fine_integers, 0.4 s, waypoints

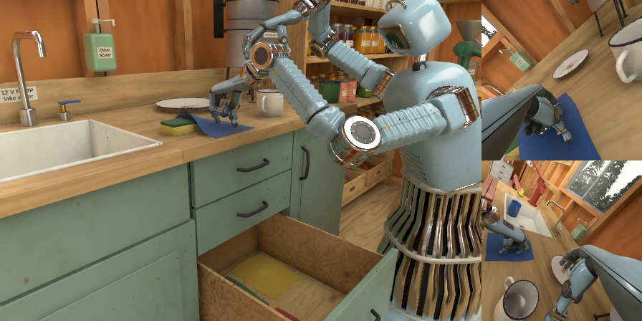R 588 -137 1073, 0 0 -100, 100 0 0, 108, tips 16 23 126, 25 155 127, 7 155 127, -11 156 122, -28 156 103. L 725 49 898, 1 0 -100, -75 66 0, 23, tips 16 -56 128, 16 -121 127, 7 -70 82, -9 -63 72, -20 -61 63. Camera 708 1047 1113, -3 -95 -32, -100 3 0
58841,-13657,107319,-22202,-22222,10,10800,1608,2282,12634,2492,15526,12730,655,15508,12731,-1141,15581,12247,-2803,15589,10297,72465,4872,89764,-12946,28559,2,2327,1633,-5576,12794,1620,-12141,12746,664,-6964,8160,-923,-6278,7175,-2029,-6092,6281

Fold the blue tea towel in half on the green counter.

58880,-13667,107283,-22210,-22218,6,10800,1608,2282,12634,2493,15526,12730,655,15507,12731,-1141,15580,12247,-2804,15589,10297,72514,4876,89751,-12945,28572,24,1215,1638,-6283,12794,1719,-11091,12744,664,-6864,7760,-923,-6176,6772,-1949,-6092,5860
